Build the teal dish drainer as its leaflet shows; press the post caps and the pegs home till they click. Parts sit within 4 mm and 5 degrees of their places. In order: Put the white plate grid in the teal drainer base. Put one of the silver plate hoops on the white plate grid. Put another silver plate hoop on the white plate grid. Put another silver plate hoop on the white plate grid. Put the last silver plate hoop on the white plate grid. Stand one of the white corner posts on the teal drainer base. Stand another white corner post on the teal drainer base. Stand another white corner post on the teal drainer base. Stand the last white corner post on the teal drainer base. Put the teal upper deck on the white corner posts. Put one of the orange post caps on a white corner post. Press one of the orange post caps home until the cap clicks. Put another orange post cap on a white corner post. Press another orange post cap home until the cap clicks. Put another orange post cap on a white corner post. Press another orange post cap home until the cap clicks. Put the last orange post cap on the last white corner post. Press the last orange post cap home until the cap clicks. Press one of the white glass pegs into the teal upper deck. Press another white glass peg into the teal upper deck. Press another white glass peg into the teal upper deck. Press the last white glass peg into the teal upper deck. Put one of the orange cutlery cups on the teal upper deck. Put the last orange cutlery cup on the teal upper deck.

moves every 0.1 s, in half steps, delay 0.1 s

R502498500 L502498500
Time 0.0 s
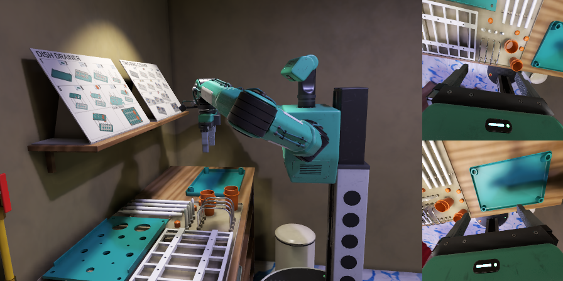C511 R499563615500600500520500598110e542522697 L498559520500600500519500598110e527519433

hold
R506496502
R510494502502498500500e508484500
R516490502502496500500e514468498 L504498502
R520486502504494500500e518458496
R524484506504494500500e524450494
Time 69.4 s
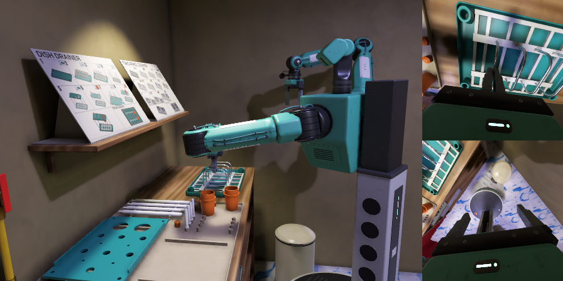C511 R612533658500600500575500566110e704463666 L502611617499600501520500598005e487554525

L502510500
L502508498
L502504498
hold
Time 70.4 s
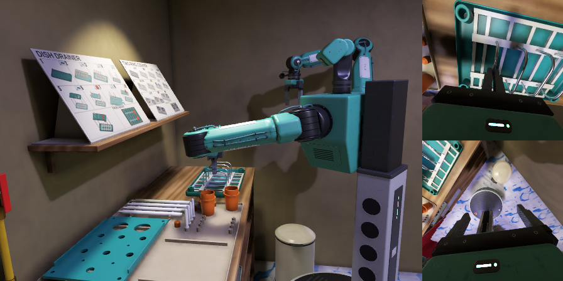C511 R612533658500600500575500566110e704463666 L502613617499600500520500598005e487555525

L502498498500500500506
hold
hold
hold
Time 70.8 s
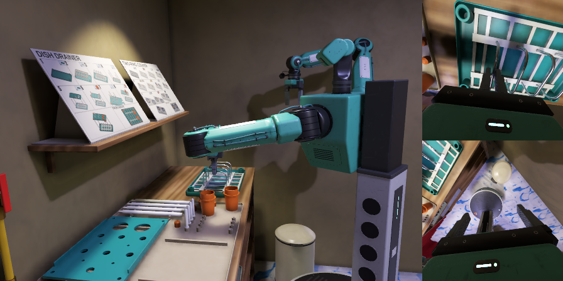C511 R612533658500600500575500566110e704463666 L502613617499600500520500598011e487555525

hold
L502496500
L502482500
L502464500
L499452496500500498500
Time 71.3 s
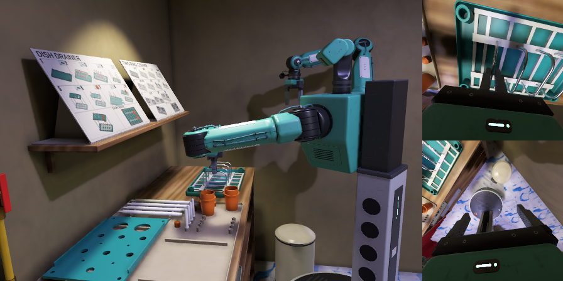C511 R612533658500600500575500566110e704463666 L502612617499600500520500598011e487554525

L494450489499500496500
L481466475498500492500
L467490456497500486505
L453518438496500478500
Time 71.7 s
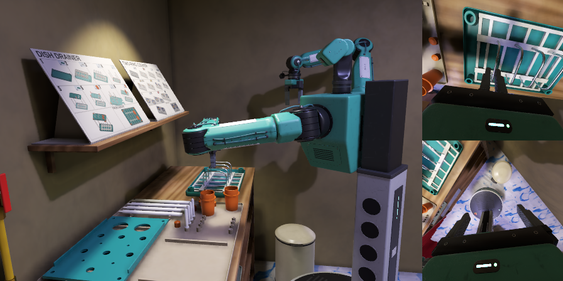C511 R612533658500600500575500566110e704463666 L500603615502600500521500598011e486551523

L442536426495500475505
L437544423495498475500e507508445
L435542423495498475505e507508456
L434538426494500473500e506510470
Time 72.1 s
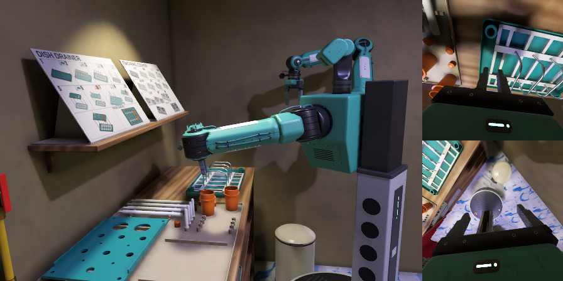C511 R611533657500600500575500566110e704463666 L488609601519598497520499598021e488553510

L432534426492500473500e505512483
L426526427492500473500e503506493
L424520430494500473500
L423516432494498473500
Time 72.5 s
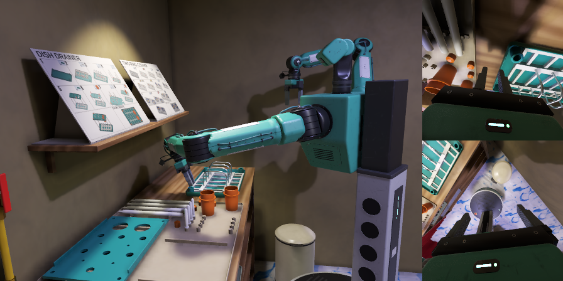C511 R611533657500600500575500566110e704463666 L473617586539592492520500598026e489555505

L423516434494498473500
L431518443493500475500
L442518455494500479500
L461514471495500487500
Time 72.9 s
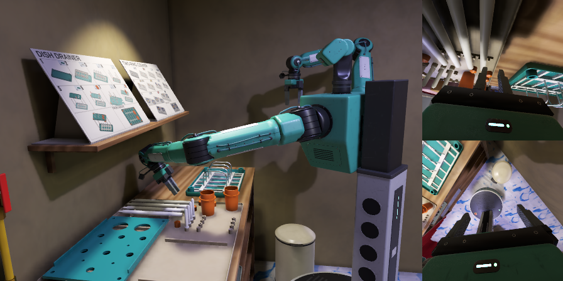C511 R611533657500600500575500566110e704463666 L456621573557582490519499598026e488558511

L478508482498500492500
L492502491
L497500496
hold
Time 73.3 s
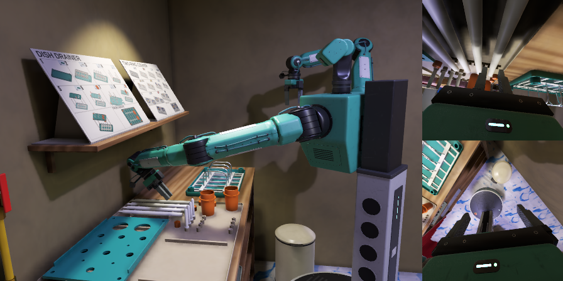C511 R611533657500600500575500566110e704463666 L450623568563577489518499598026e488561519

L502498500498500500500
hold
hold
hold
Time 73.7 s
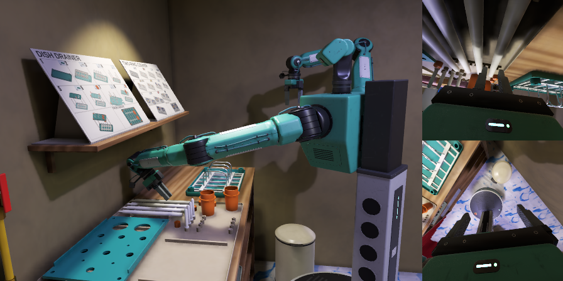C511 R611533657500600500575500566110e704463666 L450624568563577488519500598026e488561519

hold
L504496501
hold
hold
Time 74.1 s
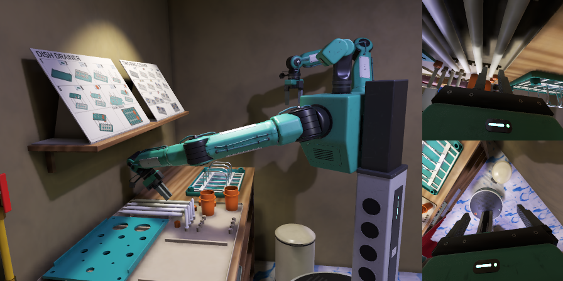C511 R611533657500600500575500566110e704463666 L450624568563577488519500598026e488561519

hold
L502508502
L503520504
L503528504
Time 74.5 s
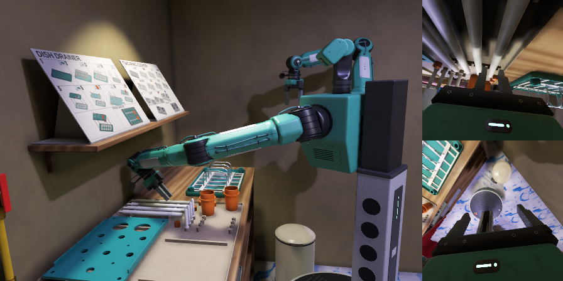C511 R611533657500600500575500566110e704463666 L450625568563577488519500598026e488561520

L502528502
L502522500
L504514499
L504506499
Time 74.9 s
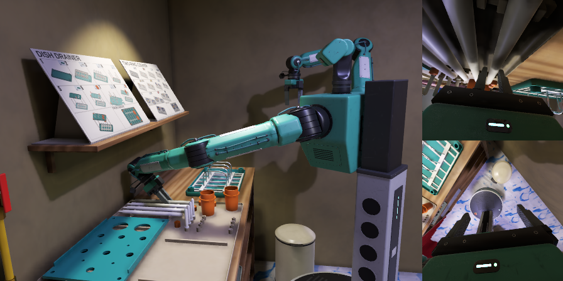C511 R611533657500600500575500566110e704463666 L450631569563577488519500598026e489564522

hold
hold
L502498500500502500484
hold
hold
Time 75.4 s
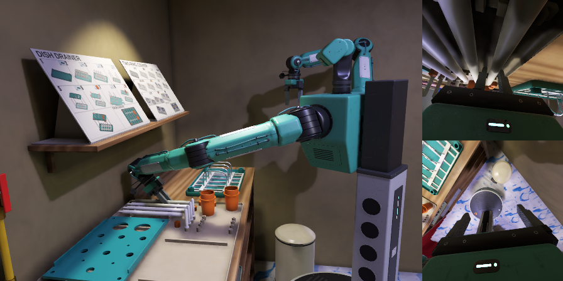C511 R611533657500600500575500566110e704463666 L450631569563577488519500598024e489565523

hold
hold
hold
L504478499
L504458501500500502500e495476487
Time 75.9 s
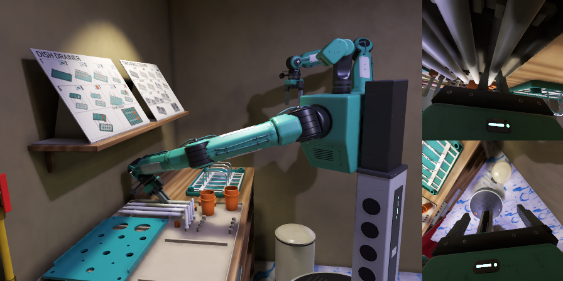C511 R611533657500600500575500566110e704463666 L450631569563577488519500598017e489565523

L513446505501500504500
L527448511502500508500
L552460526504500520500
L573474538506502529500
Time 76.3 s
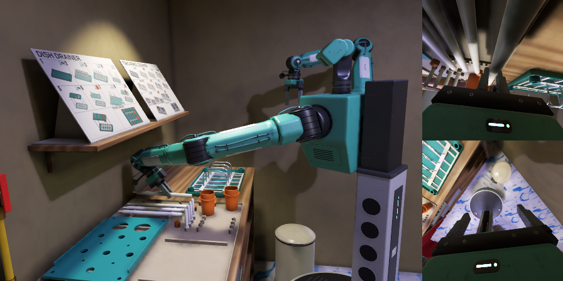C511 R611533657500600500575500566110e704464666 L453622570559580488519500598017e488559516

L579482545509504535500
L571484547510504537500
L557482550510504537500
L542478549510506537500
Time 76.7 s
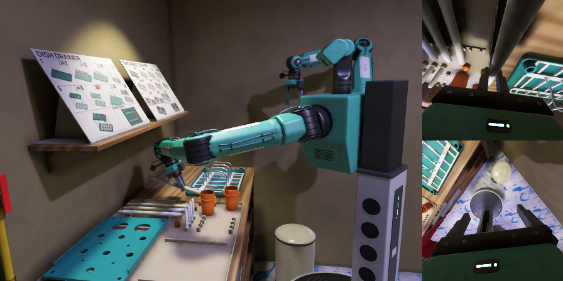C511 R612533657500600500575500566110e704464666 L468618579536593492522500598017e489555502

L528474549510506537500e498484500
L519470553510506539500e496482509
L508466560512504538500
L497464566512504538500
